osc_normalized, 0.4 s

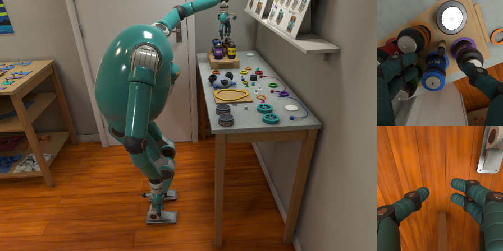R 41 -310 313, -1 -1 -100, -1 100 -1, 30, tips 0 -24 145, 12 23 147, -12 23 147. L 493 527 1021, 4 4 -100, -53 -85 -6, 62, tips 0 40 145, 12 -39 147, -12 -39 146. Base. Camera 211 -1323 1435, 1 86 -51, 100 -3 -4

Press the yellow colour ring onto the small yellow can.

[0.000, 0.000, 0.000, 0.000, 0.000, 0.000, 0.54, 0.000, 0.000, 0.000, 0.000, 0.000, 0.000, 0.000, 0.000, 0.000, 0.379, -0.358, -0.180, 0.008, 0.012, -0.262, 0.01, 0.000, 0.000, 0.000, 0.000, 0.000, 0.000, 0.000, 0.000, 0.000, 0.000, 0.000, 0.000]
